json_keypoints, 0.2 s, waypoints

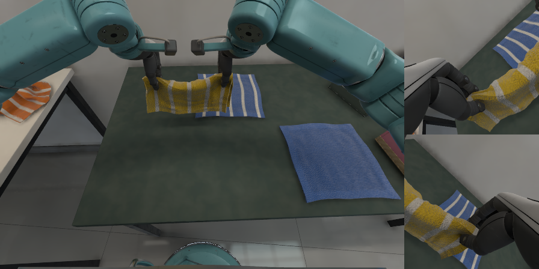R 564 -58 179, 0 0 -100, 100 3 0, 3, tips 17 37 123, 21 54 125, 5 56 124. L 559 124 179, -1 0 -100, -100 -4 1, 2, tips 17 -34 124, 23 -51 126, 4 -50 126. Base. Head 0 55. Camera 184 0 469, 58 0 -82, 0 -100 0
{"right": {"points": [564.7, -58.1, 299.2, 552.8, -58.6, 179.2, 575.9, -57.9, 179.2], "thumb": [17.0, 36.9, 122.9], "index": [21.4, 54.3, 124.8], "middle": [4.7, 55.8, 124.1]}, "left": {"points": [559.9, 124.1, 298.6, 547.9, 124.0, 178.7, 569.7, 124.8, 178.5], "thumb": [17.1, -33.7, 124.4], "index": [22.9, -51.5, 125.8], "middle": [4.3, -49.6, 125.9]}, "base": [0.0, 0.0, 0.000], "head": [0.001, 0.958]}

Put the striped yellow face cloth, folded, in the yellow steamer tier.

{"right": {"points": [565.1, -58.5, 299.0, 554.7, -58.8, 179.0, 574.6, -58.3, 179.0], "thumb": [17.0, 51.0, 117.9], "index": [20.1, 44.2, 120.7], "middle": [4.4, 52.8, 122.4]}, "left": {"points": [560.3, 123.7, 298.5, 549.1, 123.7, 178.6, 569.1, 124.5, 178.4], "thumb": [16.9, -53.1, 117.9], "index": [19.9, -37.7, 119.9], "middle": [4.8, -41.7, 121.8]}, "base": [-10.7, -42.8, 0.000]}
